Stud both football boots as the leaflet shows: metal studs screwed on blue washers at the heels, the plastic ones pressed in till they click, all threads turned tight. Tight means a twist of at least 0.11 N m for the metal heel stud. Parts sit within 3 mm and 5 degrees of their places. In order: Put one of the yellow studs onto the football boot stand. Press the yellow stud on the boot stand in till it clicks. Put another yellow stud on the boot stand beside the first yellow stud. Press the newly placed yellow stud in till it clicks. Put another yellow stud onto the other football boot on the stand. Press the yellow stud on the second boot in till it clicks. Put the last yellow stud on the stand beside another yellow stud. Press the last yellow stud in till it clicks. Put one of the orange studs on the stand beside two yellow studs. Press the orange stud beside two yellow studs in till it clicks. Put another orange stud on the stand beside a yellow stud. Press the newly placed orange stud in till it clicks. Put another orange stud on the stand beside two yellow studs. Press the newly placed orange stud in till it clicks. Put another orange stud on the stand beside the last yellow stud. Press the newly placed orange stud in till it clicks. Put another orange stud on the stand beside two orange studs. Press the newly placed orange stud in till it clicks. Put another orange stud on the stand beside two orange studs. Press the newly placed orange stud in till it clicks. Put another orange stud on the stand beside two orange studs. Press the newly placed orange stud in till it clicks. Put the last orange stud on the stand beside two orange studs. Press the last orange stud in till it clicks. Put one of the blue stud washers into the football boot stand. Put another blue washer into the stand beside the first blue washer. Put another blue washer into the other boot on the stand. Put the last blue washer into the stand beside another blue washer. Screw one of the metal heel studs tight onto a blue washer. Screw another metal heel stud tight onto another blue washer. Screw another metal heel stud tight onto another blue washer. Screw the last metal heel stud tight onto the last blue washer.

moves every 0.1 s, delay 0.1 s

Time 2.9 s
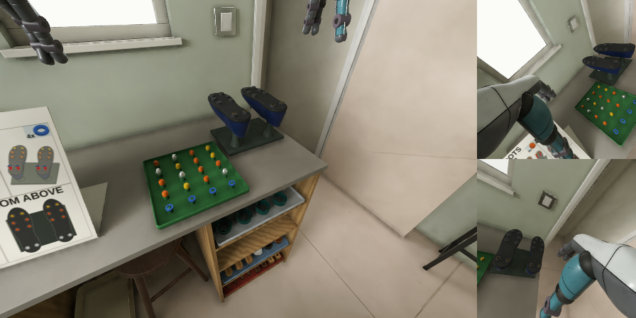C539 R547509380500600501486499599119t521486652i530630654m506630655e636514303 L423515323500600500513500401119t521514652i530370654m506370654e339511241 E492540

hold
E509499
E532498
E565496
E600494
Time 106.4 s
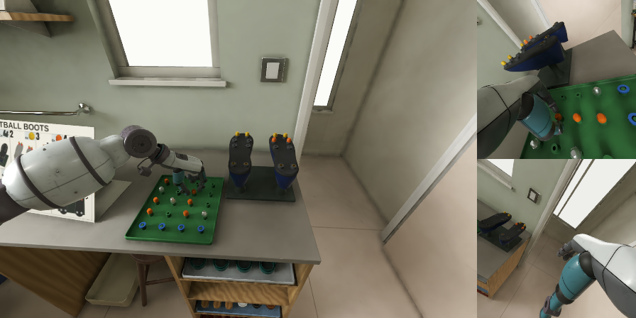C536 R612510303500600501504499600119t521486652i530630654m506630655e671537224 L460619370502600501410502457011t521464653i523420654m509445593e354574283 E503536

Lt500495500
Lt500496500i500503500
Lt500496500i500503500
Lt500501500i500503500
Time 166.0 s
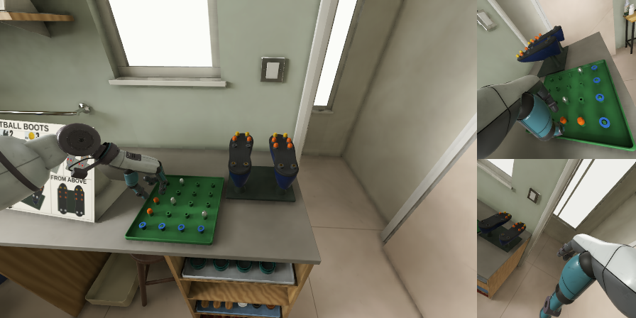C536 R612510303500600501504499600119t521486652i530630654m506630655e671537224 L429612360502600501410502457015t521466654i523418655m509445593e338563260 E503536

L500513500
L500509500
L500506499
L500503500
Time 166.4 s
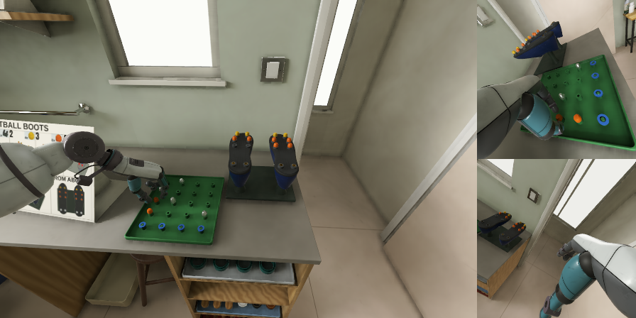C536 R612510303500600501504499600119t521486652i530630654m506630655e671537224 L429618360502600501410502457012t521464654i523419655m509445593e338564260 E503536

hold
hold
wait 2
Lt500495500i500503500
Lt500494500i500505500
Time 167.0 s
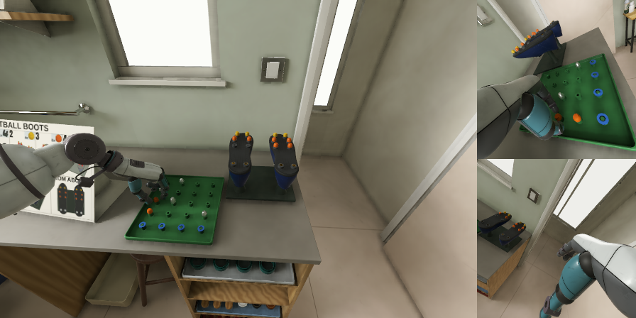C536 R612510303500600501504499600119t521486652i530630654m506630655e671537224 L429619360502600501410502457012t521464654i523419655m509445593e338564260 E503536

L500501500t500494500
Lt500494500i501505500
Lt500499499i501505500
Li500503500
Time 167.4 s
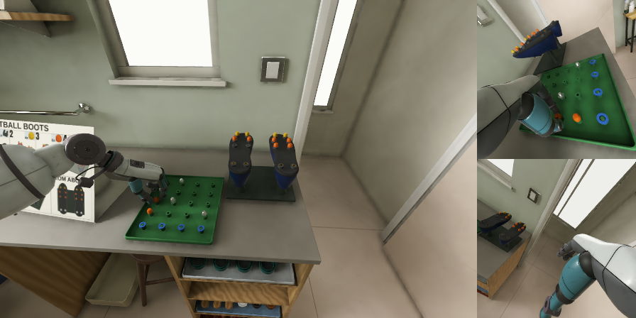C536 R612510303500600501504499600119t521486652i530630654m506630655e671537224 L429619360502600501410502457004t521459654i524424655m509445593e338564260 E503536

Lt501492498i501506498m500500499
Lt502485496i502511496m500501496
Lt502480494i503515494
Lt502482494m500500496
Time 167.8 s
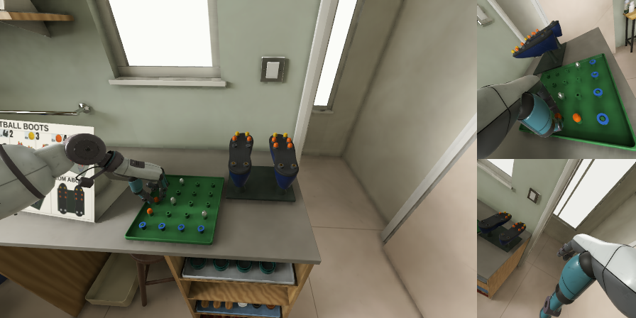C536 R612510303500600501504499600119t521486652i530630654m506630655e671537224 L429619360502600501410502457002t521458653i524426655m509446592e338564260 E503536

Lm500500496
Lm500500496
Lm500500496
hold
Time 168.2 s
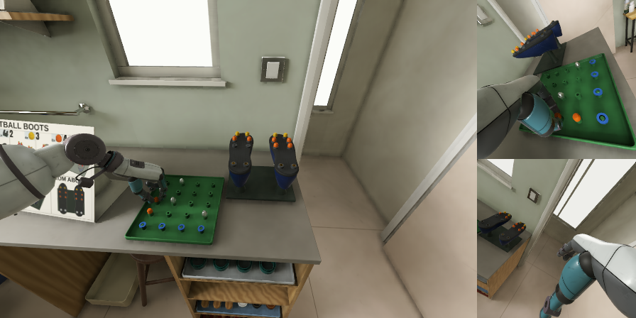C536 R612510303500600501504499600119t521486652i530630654m506630655e671537224 L429619360502600501410502457000t521456653i525426655m509446587e338564260 E503536

Lm500500496
hold
L500498500m500500496
L500494500
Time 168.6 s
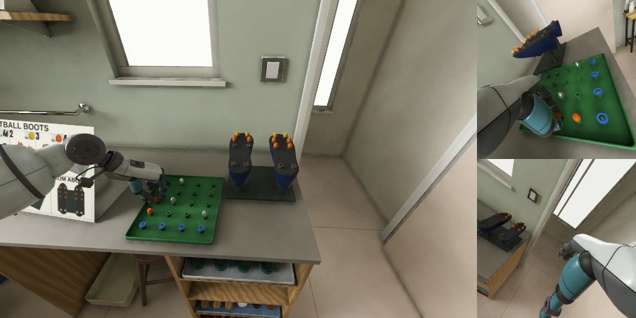C536 R612510303500600501504499600119t521486652i530630654m506630655e671537224 L429619360502600501410502457000t521456653i525426655m509446582e338564260 E503536

L501488500t503484495m500499498
L502482500
L507475503
L515467507
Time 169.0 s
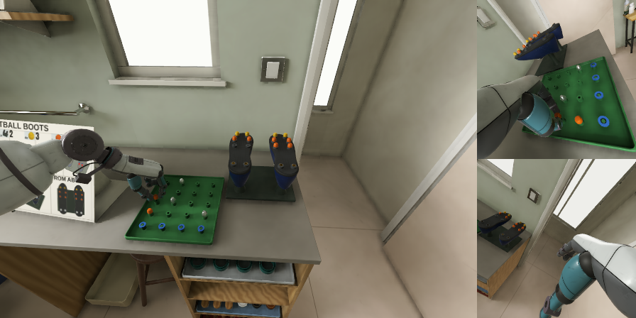C536 R612510303500600501504499600119t521486652i530630654m506630655e671537224 L429615360502600501410502457000t521456653i525426655m509445579e338563260 E503536

L527463512
L536463516e518500535
L542465519e523500541
L543465520e526500542
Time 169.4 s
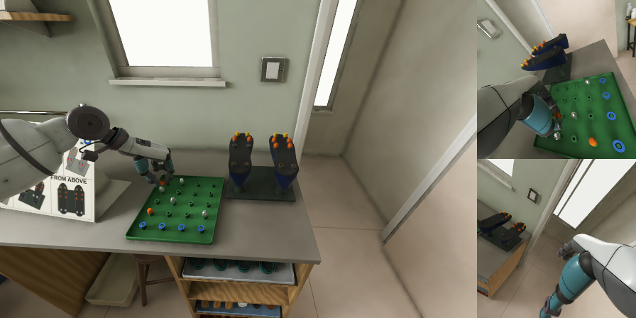C536 R612510303500600501504499600119t521486652i530630654m506630655e671537224 L439601365502600501410502457000t521456653i525426655m509445579e343563270 E503536

L543466519e528498542
L543465519
L543466519
L544467519
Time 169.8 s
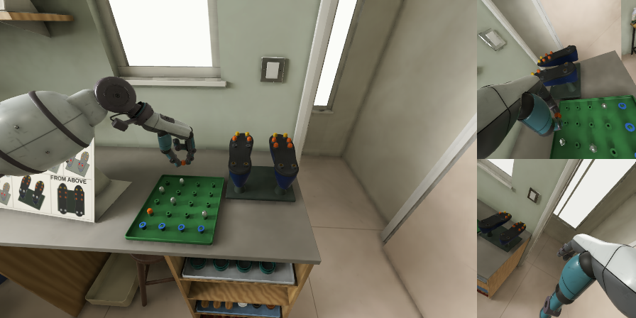C536 R612510303500600501504499600119t521486652i530630654m506630655e671537224 L455588372502600500410502457000t521456653i525426655m509445579e354563288 E503536

L546472520
L549479521e538490537
L551488523t504484495m500499500
L553495523
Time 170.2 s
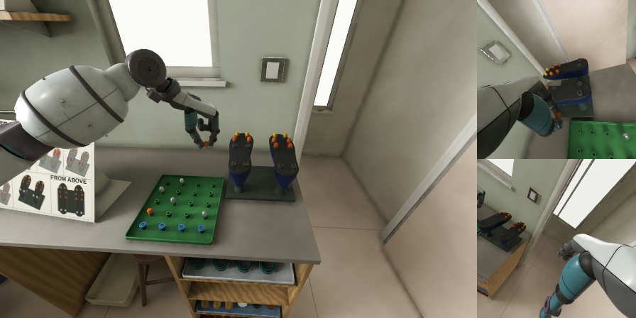C536 R612510303500600501504499600119t521486652i530630654m506630655e671537224 L476574381502600500410501457000t521456653i525426655m509445579e370559305 E503536

L553501523
L552504523
L545508520e538499521
L536512516e528500514
